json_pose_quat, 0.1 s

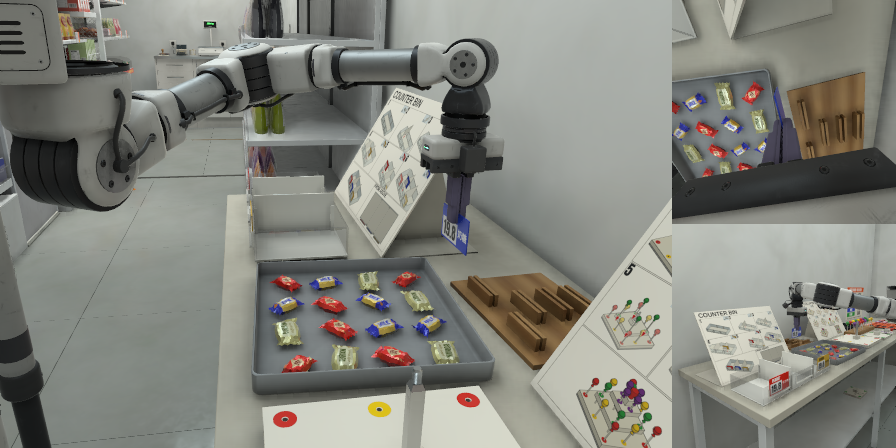R 750 -64 983, 1 0 -100, 97 -25 1, 1. Base. Camera 228 -662 1247, 44 83 -35, 89 -46 2
{"arm": {"position": [0.750, -0.064, 0.983], "rotation": [0.004, 0.790, 0.614, 0.004], "gripper": 0.001}, "base": [0.000, 0.000, 0.000]}

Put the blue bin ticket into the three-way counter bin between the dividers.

{"arm": {"position": [0.727, -0.014, 0.986], "rotation": [0.001, 0.791, 0.612, 0.001], "gripper": 0.000}}
